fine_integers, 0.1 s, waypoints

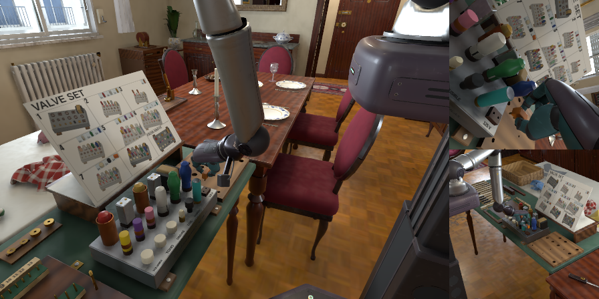R 471 -6 136, 19 -42 -89, 98 8 18, 4, tips 15 34 124, 16 59 125, 7 45 62, -10 42 56, -22 42 51. Base. Camera 183 541 558, 34 -81 -49, -92 -40 2
47065,-629,13596,18619,19361,-2405,358,1493,3373,12412,1563,5937,12540,671,4526,6244,-1016,4223,5630,-2175,4161,5108,0,0,0

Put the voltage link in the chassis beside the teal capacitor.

47151,413,10940,18649,19389,-2367,0,1699,4620,12010,1764,4782,12136,662,4418,6368,-1001,4160,5637,-2073,3990,5277,-15,-20,-9
